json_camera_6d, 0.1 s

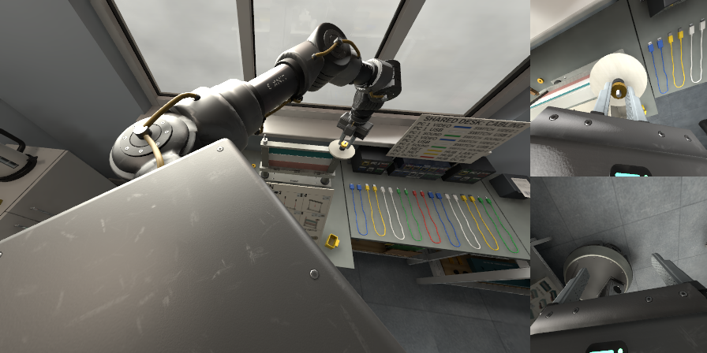R 239 853 578, 0 55 83, -17 82 -55, 110. L 336 -139 745, 0 55 83, 73 57 -38, 25. Base. Head 55 57. Camera 1606, 0 -55 -83
{"right": {"position": [0.239, 0.853, 0.578], "rotation": [0.985, 0.143, -0.094, -0.171, 0.820, -0.547], "gripper": 0.110}, "left": {"position": [0.336, -0.139, 0.745], "rotation": [0.685, -0.608, 0.402, 0.729, 0.571, -0.378], "gripper": 0.025}, "base": [0.000, 0.000, 0.000], "head": [0.957, 0.988]}

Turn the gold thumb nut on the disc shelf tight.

{"right": {"position": [0.239, 0.852, 0.579], "rotation": [0.985, 0.143, -0.093, -0.171, 0.819, -0.547], "gripper": 0.110}, "left": {"position": [0.337, -0.139, 0.746], "rotation": [0.950, -0.261, 0.173, 0.313, 0.793, -0.523], "gripper": 0.000}, "base": [0.000, 0.000, 0.000], "head": [0.957, 0.988]}
